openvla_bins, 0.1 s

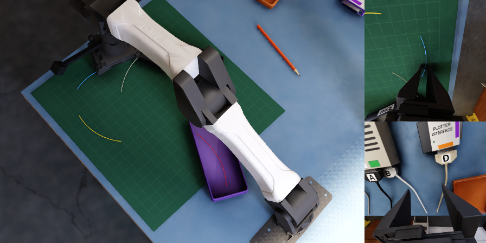R 399 -456 1161, 7 35 94, -65 73 -22, 75. L -195 -122 1141, -9 32 95, -43 -87 25, 16. Camera 1032, 0 -36 -93

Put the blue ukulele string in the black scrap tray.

128 128 128 128 128 128 255 129 130 128 126 129 128 3
